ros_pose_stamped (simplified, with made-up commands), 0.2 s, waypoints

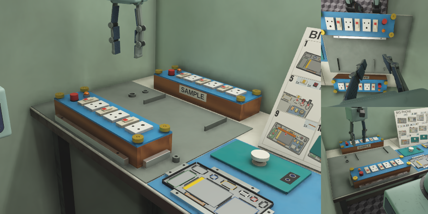R 504 122 982, -1 1 -100, -30 95 1, 60. Base. Camera -69 -619 1200, 64 67 -38, 73 -68 2
pose: {position: {x: 0.5037, y: 0.1220, z: 0.9820}, orientation: {x: 0.150, y: -0.989, z: -0.004, w: 0.003}}
gripper: {position: 0.0597}
base: {forward: 0.0000, left: 0.0000, turn_left: 0.000}

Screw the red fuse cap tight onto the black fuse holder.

finished: true
